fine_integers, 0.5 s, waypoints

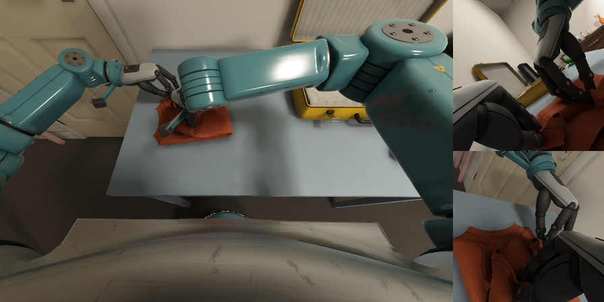R 461 111 38, 0 0 -100, 82 57 0, 5, tips 15 36 124, 21 57 126, 4 54 126. L 550 169 47, 3 -58 -81, -21 79 -58, 0, tips 15 -37 126, 22 -51 126, 4 -53 127. Base. Head 1 66. Camera 195 1 409, 41 0 -91, 1 -100 0
46084,11072,3758,-14634,-27797,21,467,1538,3565,12441,2104,5658,12550,391,5407,12574,54951,16947,4691,3229,-29354,9522,0,1503,-3728,12572,2216,-5139,12603,399,-5262,12663,0,0,0,112,11512

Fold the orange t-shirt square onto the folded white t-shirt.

45952,10943,3736,-14632,-27801,32,0,1526,4442,12385,2110,4813,12481,389,4634,12584,54946,16951,4708,3227,-29356,9523,0,1668,-5388,12019,2061,-4183,12226,440,-4661,12381,0,-21,0,112,11512
